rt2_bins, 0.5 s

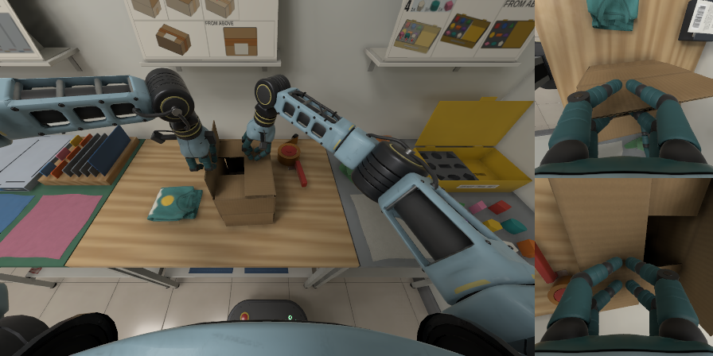R 572 47 216, 4 27 -96, -8 96 26, 3, tips 19 -9 131, 19 10 131, -19 10 131, -19 -10 132. L 482 172 265, 20 0 -98, 98 3 20, 4, tips 18 10 131, 19 -10 131, -19 -10 131, -19 10 131. Base. Head 0 52. Camera 129 1 639, 62 0 -79, 0 -100 0

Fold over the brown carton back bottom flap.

0 129 123 128 93 120 129 237 127 128 127 128 128 128 128 128 128 128 128 128 128 128 128 128 128 128 245 128 128 128 128 128 128 128 128 128 128 128 128 128 128 128 128 128
